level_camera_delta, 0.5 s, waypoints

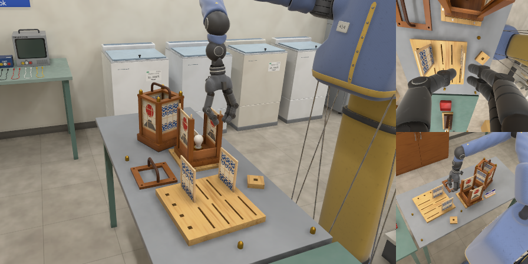R 111 520 1255, 13 98 -13, 90 -6 44, 24, tips 0 -24 177, 15 22 178, -15 22 178. Base. Camera 1620, 2 42 91, 100 -4 0

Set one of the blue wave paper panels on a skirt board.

R536576453499498500501t500500500i500500500m500500500 B500500500
